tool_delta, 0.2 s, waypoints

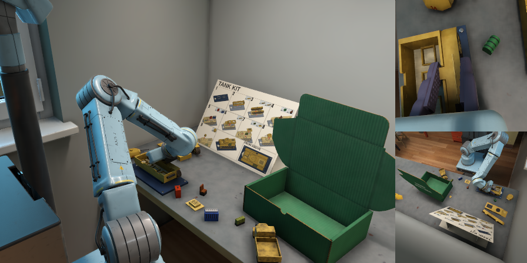R -143 612 1125, -53 62 59, 74 -1 67, 25. Camera 663, 1 41 91, 100 -1 0

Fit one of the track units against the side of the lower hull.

R500499501500499499515
